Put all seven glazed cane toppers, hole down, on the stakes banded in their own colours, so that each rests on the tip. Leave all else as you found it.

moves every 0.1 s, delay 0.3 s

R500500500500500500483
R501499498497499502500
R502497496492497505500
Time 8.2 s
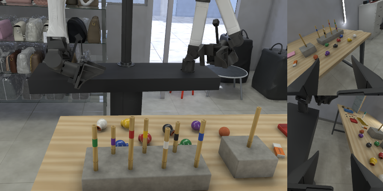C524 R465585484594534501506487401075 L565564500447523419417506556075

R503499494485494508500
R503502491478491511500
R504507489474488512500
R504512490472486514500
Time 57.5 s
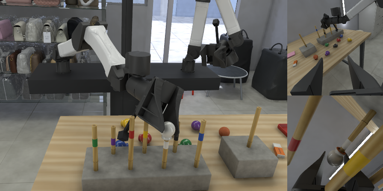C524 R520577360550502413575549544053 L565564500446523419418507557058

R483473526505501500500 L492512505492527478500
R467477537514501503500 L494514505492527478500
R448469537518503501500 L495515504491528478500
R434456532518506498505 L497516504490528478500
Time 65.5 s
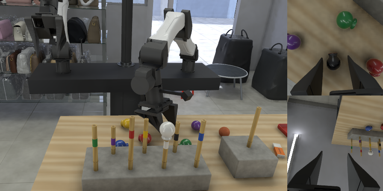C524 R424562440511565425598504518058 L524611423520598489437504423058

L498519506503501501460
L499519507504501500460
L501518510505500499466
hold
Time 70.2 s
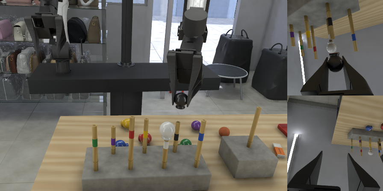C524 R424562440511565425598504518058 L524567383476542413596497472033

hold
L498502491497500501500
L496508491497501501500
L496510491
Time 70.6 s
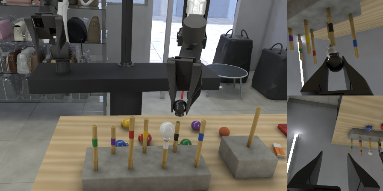C524 R424562440511565425598504518058 L524571382477543413596498473033

hold
L497509493498501501500
hold
hold
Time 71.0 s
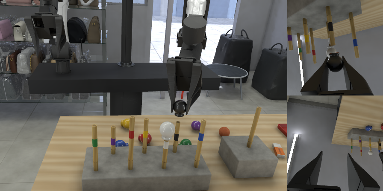C524 R424562440511565425598504518058 L523572381476542412596498473033

hold
L499506494
L499508494499500501500
L499511494499500500500
L499513494
L499517494500500500500
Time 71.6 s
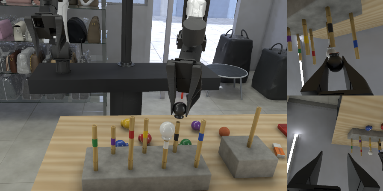C524 R424561440511565425598504518058 L523572381476542412596498473033

L499519495501500500500
L499521496
L500523496502500500500
L499525495
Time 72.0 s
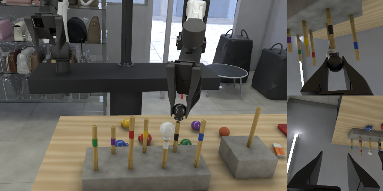C524 R424561440511565425598504518058 L523574380476542412596498473033

L499528494
L499530494501500500500
L499529494501500500500
L499524495501500500500
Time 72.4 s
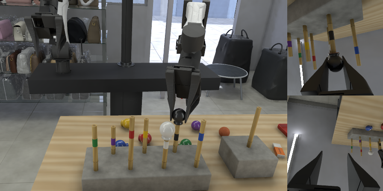C524 R424561440511565425598504518058 L523577380477543413596498473033

hold
hold
L500502496499500500508
L500492496498500501525
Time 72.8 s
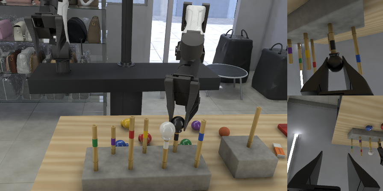C524 R424561440511565425598504518058 L523582380477545414596498473033

L500490496
L500490496
hold
L500490499498500500500
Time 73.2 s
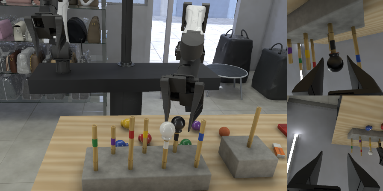C524 R424561440511565425598504518058 L523582380477545414596498473058

L503489512501503499500
L506487528505506496500
L511487546510510493500
L516485560515515489500
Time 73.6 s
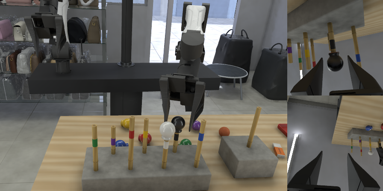C524 R424561440511565425598504518058 L523581380477545414596498473058

L522478562516519486500
L527478559517522484500
L529497555520522484500
L530521553524522483500
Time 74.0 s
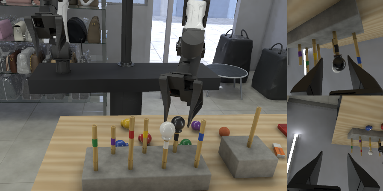C524 R424561440511565425598504518058 L524582389474553419594496467058

L528534553526522482500
L527533552526523482500
L527528548525523482500
L529527546525523481500
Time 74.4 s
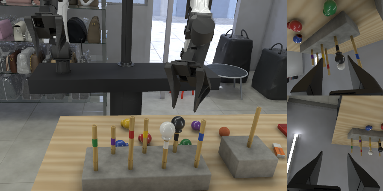C524 R424561440511565425598504518058 L531580401469567432587491452058

L531528545525522481500
L532528545525522481500
L531527545525522481500
L531524542523521482500
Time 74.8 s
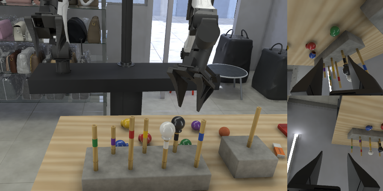C524 R424561440511565425598504518058 L536584411470582451576489436058

L529522537521520483500
L527521533519518484500
L524524526516516486500
L521529520513514488500
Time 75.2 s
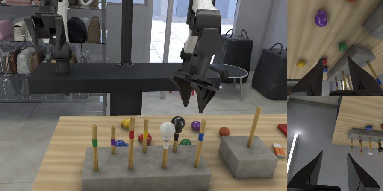C524 R424561440511565425598504518058 L542589420475593471563493422058

L517534516510512490500
L513538512508509492500
L511539513508506494500
L509540515509504496500
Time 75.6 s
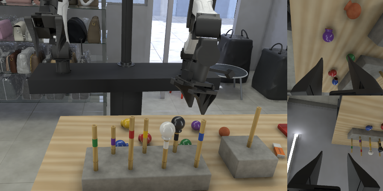C524 R424561440511565425598504518058 L546593427482597486552497414058

L507533511507503497500
hold
L504518504
hold
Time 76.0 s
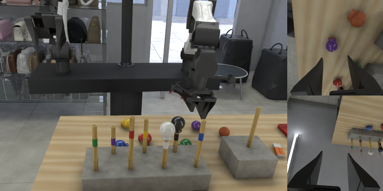C524 R424561440511565425598504518058 L548600430486599493547500412058

L504512501501501499500
L504512498498499498500
L505514495495498498500
L506527498497498497500
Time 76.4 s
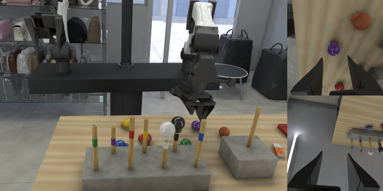C524 R424561440511565425598504518058 L548602431486599495546502411058

L506537501499498497500
L505537503500498498500
L504534504501498498500
L504529505
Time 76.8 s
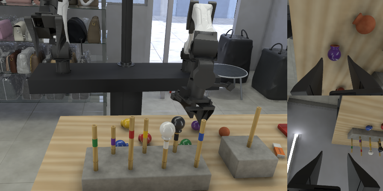C524 R424561440511565425598504518058 L549607432488599495546502411058

hold
hold
L503515503502498499460
L503513503502498499460
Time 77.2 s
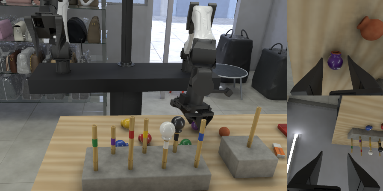C524 R424561440511565425598504518058 L549613433488599495547501411058

L503513503503499499460
L503513503502499499490
L503513503502499499490
L503513503502499499490
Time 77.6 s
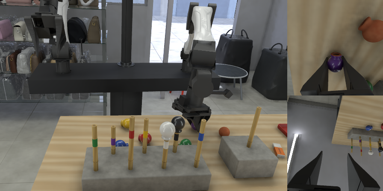C524 R424561440511565425598504518058 L549614433489599495547501412033

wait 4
L498489500501498501500
L493467496498497503500
L485452486493494508500
L476441473487491513500
L466437463481488517500
L459436459477486521500
L453441458476484523500
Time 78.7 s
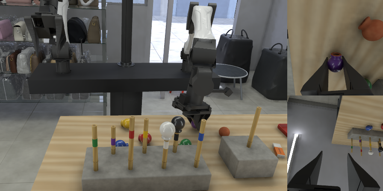C524 R424561440511565425598504518058 L548611433487599495548501412033

L447448456476483525500
L443454455476483527500
L441458456476483527500
L443459457477483527500
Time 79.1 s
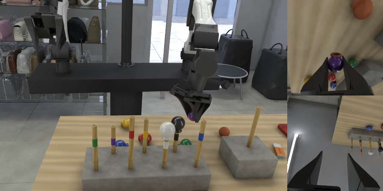C524 R424561440511565425598504518058 L542599424476595478558496418033

L444457457476482527500
L447452456475481527500
L448448455474481527500
L448447455473481527500
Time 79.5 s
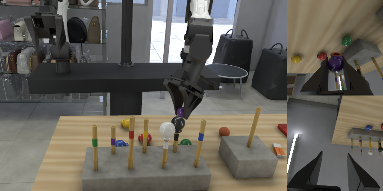C524 R424561440511565425598504518058 L530593415465584459569494428033

L448450455474481528500
L449459456475480527500
L450466458477480526500
L453461457477481526500
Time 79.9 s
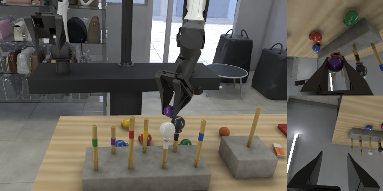C524 R424561440511565425598504518058 L518587405458568440580496440033

L455456456476481526500
L456460457477482526500
L457469461479483525500
L458474464481484523500
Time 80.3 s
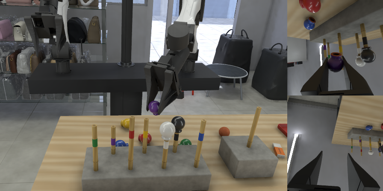C524 R424561440511565425598504518058 L506578396457548423588502452033

L459475467482485522500
L461475469483487520500
L464477471485488518500
L468485473487491515500
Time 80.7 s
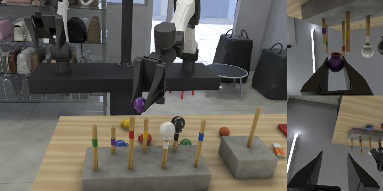C524 R424561440511565425598504518058 L496573388461528412592511463033

L473496475
L479507479493496508500
L484514483
L489515488
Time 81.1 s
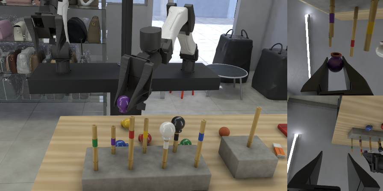C524 R424561440511565425598504518058 L487569381466513407593519469033

hold
hold
hold
hold
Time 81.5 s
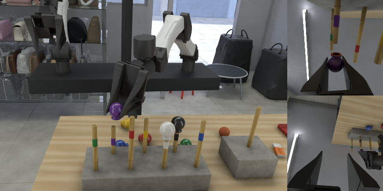C524 R424561440511565425598504518058 L484572376468509406593521470033

L493498498496502503500
L493503499496504503500
hold
L493506500
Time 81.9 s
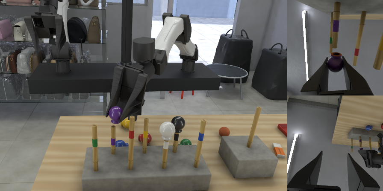C524 R424561440511565425598504518058 L484573376468509406593521471033

hold
hold
hold
hold
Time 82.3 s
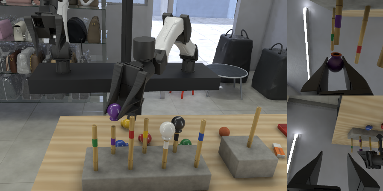C524 R424561440511565425598504518058 L483571376466506406592521468033

L498517500501502500500
L498520500502502499500
L498524500503501499500
L498528500
L498531500504501499500
L498533500504501498500
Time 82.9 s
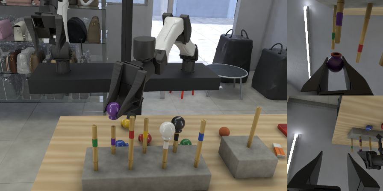C524 R424561440511565425598504518058 L483571376465505406592521467033

L498533500504501498500
L498532500
L497530498500501500500
L497530497498501501500
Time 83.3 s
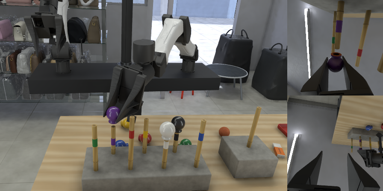C524 R424561440511565425598504518058 L482574376465507406592521467033

L497534497
L497534498
L497524499499501501500
hold
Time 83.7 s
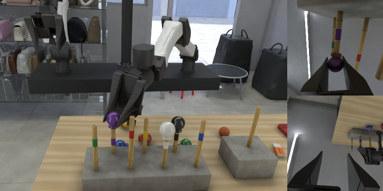C524 R424561440511565425598504518058 L482578375465507406592521467033

hold
L499502499499500501508
L500491498498500501518
L500489498
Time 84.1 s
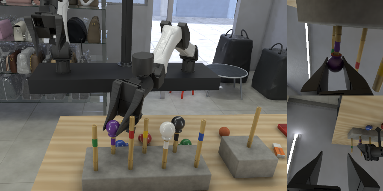C524 R424561440511565425598504518058 L482583375465507406592521467033

L500489498498500501500
hold
L501489500
L508485510500497501500
L518482522503494501500
L531488533509490499500
L542488538513486498500
